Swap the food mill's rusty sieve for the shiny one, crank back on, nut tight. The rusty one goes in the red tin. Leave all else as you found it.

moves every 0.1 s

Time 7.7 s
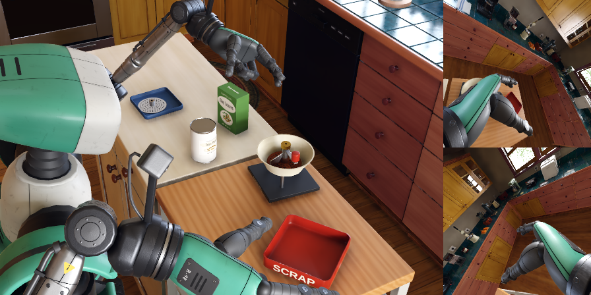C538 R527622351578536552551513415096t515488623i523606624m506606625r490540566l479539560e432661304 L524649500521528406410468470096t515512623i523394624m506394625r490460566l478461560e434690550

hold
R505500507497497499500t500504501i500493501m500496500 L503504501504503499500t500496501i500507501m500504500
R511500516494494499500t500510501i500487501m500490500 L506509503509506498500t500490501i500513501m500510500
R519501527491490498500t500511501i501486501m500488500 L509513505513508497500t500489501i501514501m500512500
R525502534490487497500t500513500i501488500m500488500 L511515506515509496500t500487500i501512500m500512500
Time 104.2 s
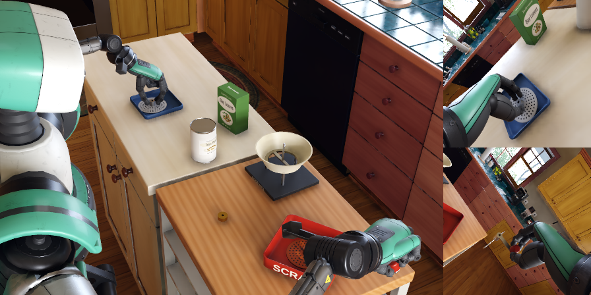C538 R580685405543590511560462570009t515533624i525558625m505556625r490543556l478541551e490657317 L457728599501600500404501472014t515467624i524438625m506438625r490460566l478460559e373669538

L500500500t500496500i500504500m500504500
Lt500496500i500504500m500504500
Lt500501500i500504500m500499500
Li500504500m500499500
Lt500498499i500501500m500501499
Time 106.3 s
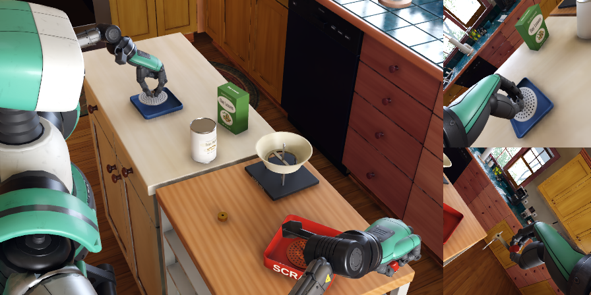C538 R580684405543589511560462570009t515532624i526557625m506556625r490543556l478541551e490657317 L458718598501600500404501472005t515463624i524443625m506442625r490459557l478458551e372669538

L522462480e503493504
L528461475e506493506
Rm500492496 L530461474e509492508
L530463473500500500500
L531463472501500499500
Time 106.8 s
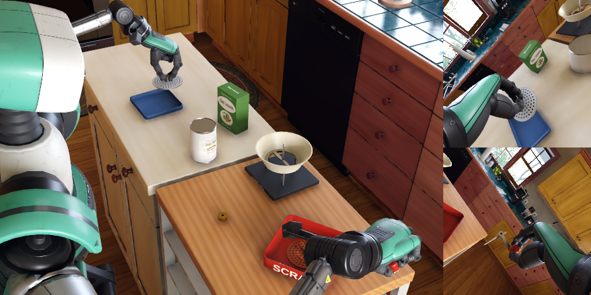C538 R580685405543590511560463570010t517532624i522559625m506555625r490543556l478541551e490657317 L472698586500600500404501472005t515463624i523443625m505442625r490457556l478458551e376665541

Rt503527489 L532468469502501498500
L534472467503501495500
L536479465504502493500
Rt502527489 L537486463506503491500e509497505
L538493462507503489500e511498505
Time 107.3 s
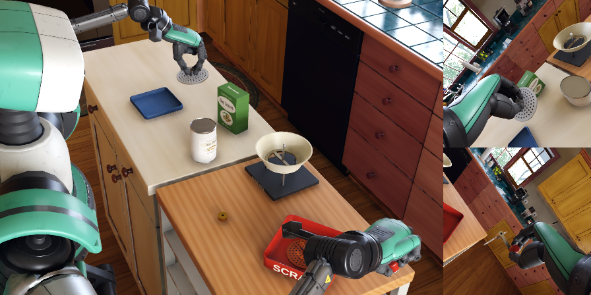C538 R580685405543590511560462570010t517532624i522559625m506555625r490543556l478541551e490657317 L490686569509599508404511475005t515463624i523443625m505442625r490457556l478458551e382660545

L538497461508503488500
Rt501526489 L539500461507504490500
L539500461505504492500
L540500462503504496500
L540500462501504499500
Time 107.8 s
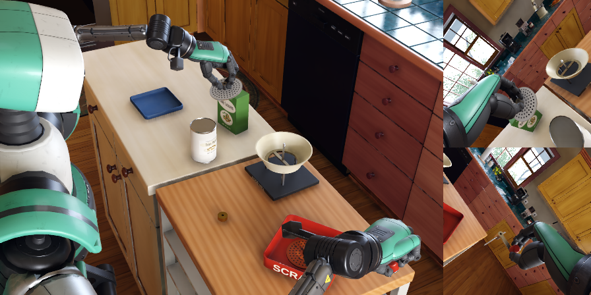C538 R580685405543590511560462570010t516532624i522559625m506555625r490543556l478541551e490657317 L511685550524595517405527482005t515463624i523443625m505442625r490457556l478458551e393654550

L540499464498503502500
L541499464496503506500
L542499465494503509500e559469499
Rt500526490i498481492 L541500466493503511500e561470493
L540499468493503511500t500482493e557474488
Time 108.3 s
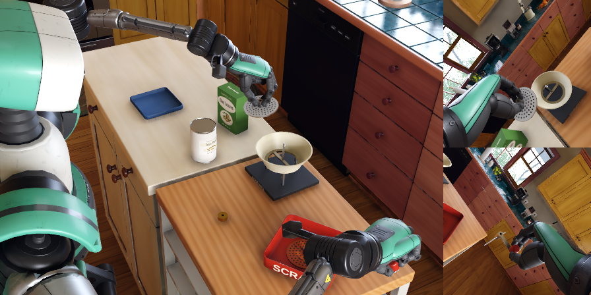C538 R580684405543590511560462570010t516532624i523559625m506555625r490543556l478541551e490657317 L533685531513599509402514486005t515463624i523443625m505442625r490457556l478458551e422639551

L536501469493503511500e554481484
L527504476495502508500
L517510485497501505500
Rt505526490i496484493m499490495 L508515493
L504518497
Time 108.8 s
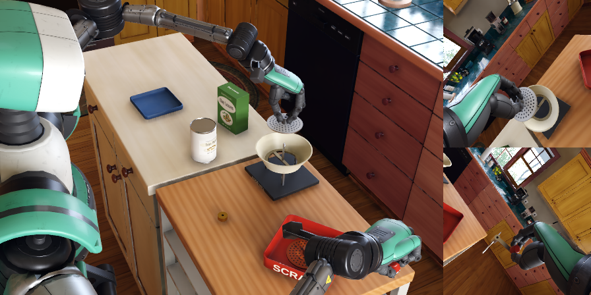C538 R580685405543590511560462570009t512533624i524557625m506557625r490543556l478541551e490657317 L545689520500600500401500489005t515463624i523444625m505442625r490457556l478458551e441635545

L502520498
Rt507526490 L502519497
L501517497
L501513498
L500507499
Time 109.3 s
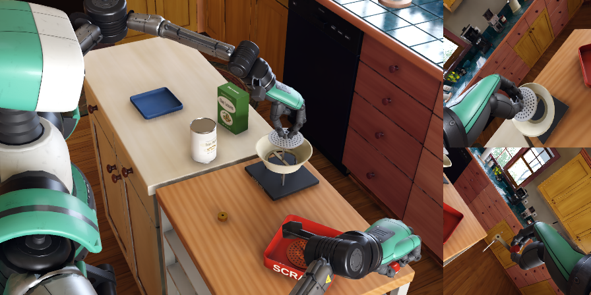C538 R580685405543590511560462570009t513533624i524557625m505557625r490543556l478541551e490657317 L546698519500600501401500489005t515463624i523444625m505442625r490457556l478458551e443638545

L500502500
hold
hold
Rt507526490i496483492
hold
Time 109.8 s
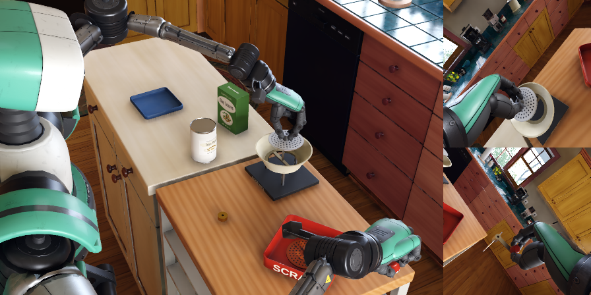C538 R580685405543590511560462570010t513532624i524558625m505557625r490543556l478541551e490657317 L546699519500600501401500489005t515463624i523444625m505442625r490457556l478458551e443638545

hold
L498501499
L496503498
L496506499
L498506500
